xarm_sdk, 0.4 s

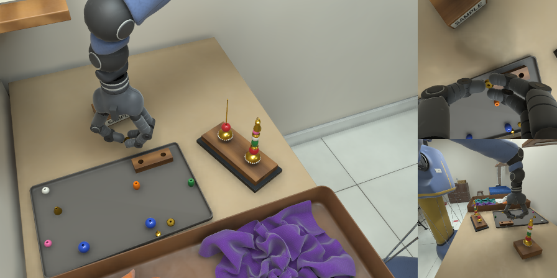R 919 -350 74, 2 0 -100, -98 18 -2, 3, tips 0 -15 159, 15 12 160, -15 10 160. Base. Camera 807 323 820, -9 -66 -75, -99 13 1
arm.set_servo_cartesian([919.1, -350.3, 74.1, -179.1, 0.3, -100.2])
arm.set_gripper_position(18)
arm.move_thumb(0.0, -14.7, 158.5)
arm.move_index(15.2, 11.6, 159.7)
arm.move_middle(-15.2, 10.3, 159.9)
base.move(0.0, 0.0, 0.0)

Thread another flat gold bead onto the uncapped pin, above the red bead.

arm.set_servo_cartesian([839.1, -369.3, 112.0, -179.5, 0.3, -100.3])
arm.set_gripper_position(0)
arm.move_thumb(0.0, -12.2, 156.8)
arm.move_index(15.2, 9.9, 158.8)
arm.move_middle(-15.2, 8.3, 158.8)
